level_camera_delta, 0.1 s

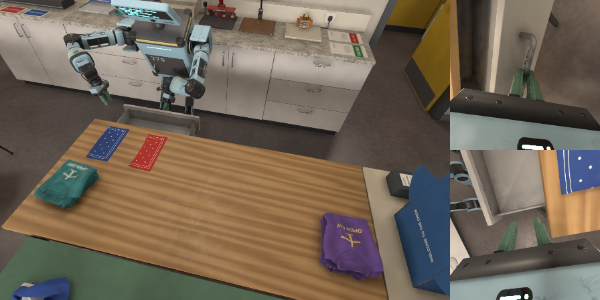R -684 961 1247, 23 97 -5, -21 0 -98, 34. L -387 1132 1373, -31 72 -62, 15 68 72, 10. Base. Camera 1865, 3 74 67, 100 -4 0

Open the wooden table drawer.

R500500500 L501501505501500500490 B500500500
